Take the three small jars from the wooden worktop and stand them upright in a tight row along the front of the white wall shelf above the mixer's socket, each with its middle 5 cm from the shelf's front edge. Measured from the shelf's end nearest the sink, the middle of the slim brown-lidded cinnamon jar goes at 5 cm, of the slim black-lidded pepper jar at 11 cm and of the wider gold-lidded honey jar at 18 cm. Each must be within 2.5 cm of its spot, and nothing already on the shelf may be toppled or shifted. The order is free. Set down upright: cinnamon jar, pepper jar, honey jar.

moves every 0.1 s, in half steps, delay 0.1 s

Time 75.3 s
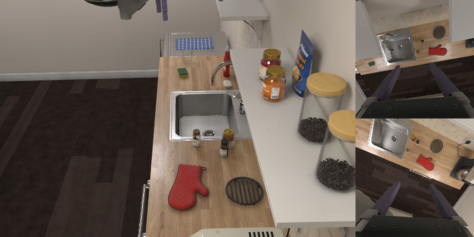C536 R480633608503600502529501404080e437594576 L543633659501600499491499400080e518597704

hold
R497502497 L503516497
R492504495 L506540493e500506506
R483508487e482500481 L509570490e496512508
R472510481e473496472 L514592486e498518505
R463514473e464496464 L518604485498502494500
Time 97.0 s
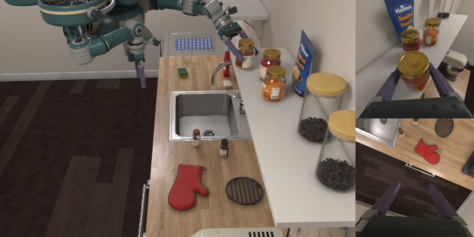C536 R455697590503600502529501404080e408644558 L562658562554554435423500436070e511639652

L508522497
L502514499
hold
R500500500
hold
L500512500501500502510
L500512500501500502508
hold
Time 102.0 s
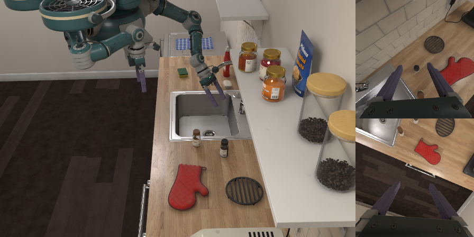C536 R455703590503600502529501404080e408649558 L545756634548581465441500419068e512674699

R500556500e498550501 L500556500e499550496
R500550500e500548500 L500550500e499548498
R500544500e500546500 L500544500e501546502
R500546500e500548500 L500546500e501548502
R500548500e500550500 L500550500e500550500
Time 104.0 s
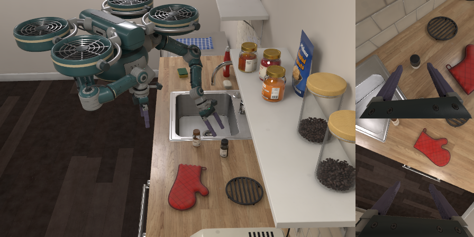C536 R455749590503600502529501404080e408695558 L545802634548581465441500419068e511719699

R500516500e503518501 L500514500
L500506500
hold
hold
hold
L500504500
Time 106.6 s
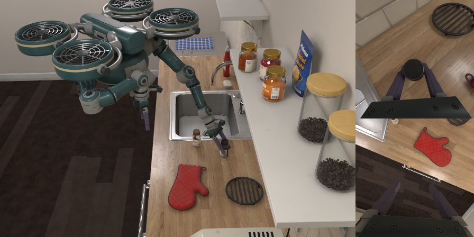C536 R455752590503600502529501404080e408699558 L555826626548580465441500419043e503737675

L500500500500500500490
L500500500500500500490
hold
hold
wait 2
L499476498
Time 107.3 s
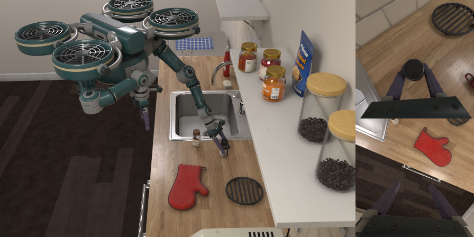C536 R455752590503600502529501404080e408699558 L555826626548580465441500419043e503737675

L499448496
L497416491500502500500
L490402484500506500500
L484390474500508500500
L479390467500510500500
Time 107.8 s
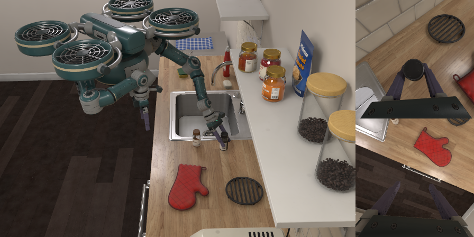C536 R455752590503600502529501404080e408699558 L554811624548580464440500420043e510729685

L476390462500512500500
L475392460500512500500
L474392458498514501500
L473394456498514501500
L473392456500514500500
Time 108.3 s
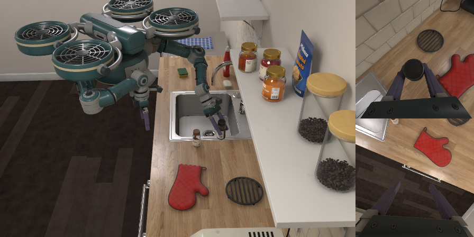C536 R455752590503600502529501404080e408699558 L548785615544580460432500426043e517716690

L473390456500514500500
L474390458501514502500
L474392458500514500500
L473392456500514500500
L473392456500512500500
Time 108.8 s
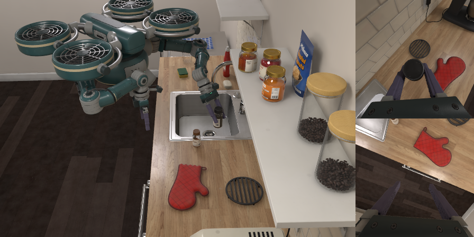C536 R455752590503600502529501404080e408699558 L542759605539580455425500434043e520706688

L475396460500510500500
L476404464500510500500
L481422471
L485438476500506500500
L491464486
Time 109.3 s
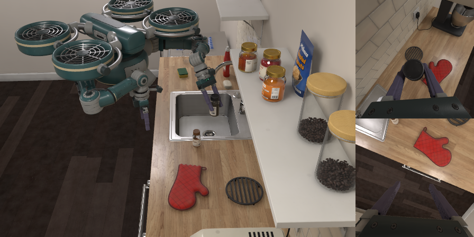C536 R455752590503600502529501404080e408699558 L536737597536580453420500440043e521697681

hold
hold
hold
R500498500 L502498499
R500492500 L502492499e502490499
R500484500e500484500 L500482500e500480500
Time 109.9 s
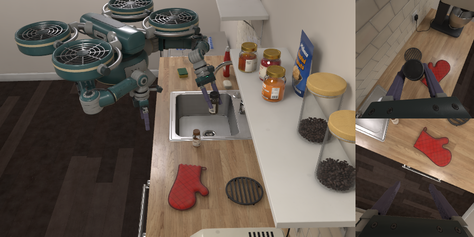C536 R455752590503600502529501404080e408699558 L535734596535580452419501441043e521695679

R500476500e500474500 L500474500e501470502
R500468500e500466500 L500466500e500464500
R500460500e500460500 L500460500e500460500
R500450500e500454500 L499450498e500454500
R502442499e500448500 L500442500e500448500
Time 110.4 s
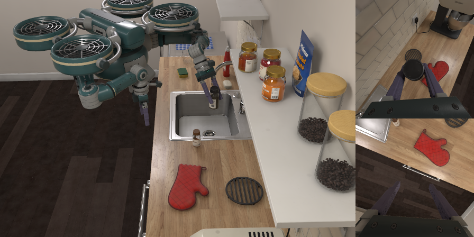C536 R455744590503600502529501404080e408693558 L535726596535580452419500441043e521688679

R502442499e500446500 L500440500e500446500
R500446500e500446500 L500444500e500446500
R498448501e500448500 L500448500e500448500
R500450500e500450500 L500450500e500450500
R500450500e500452500 L500450500e500452500
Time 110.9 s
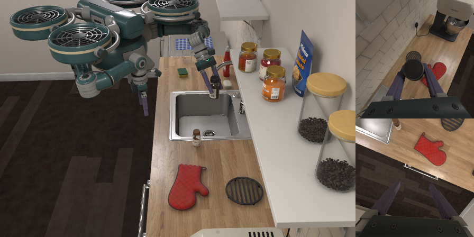C536 R455731590503600502530501404080e408680558 L535713596535580452419500441043e521676679

R500450500e500450500 L500450500e500450500
R500450500e500450500 L500450500e500450500
R500450500e500450500 L500448500e500450500
R500452500e500452500 L500450500e501452502
R500450500e500450500 L500450500e501450502
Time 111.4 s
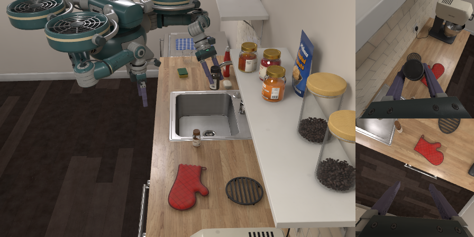C536 R455719590503600502529501404080e408668558 L535701596535580452419500441043e521664679

R500450500e500448500 L500450500e501448502
R500448500e500448500 L500448500e500448500
R500452500e500450500 L500450500e500450500
R500452500e500452500 L500450500e500452500
R500454500e500454500 L500452500e501452502
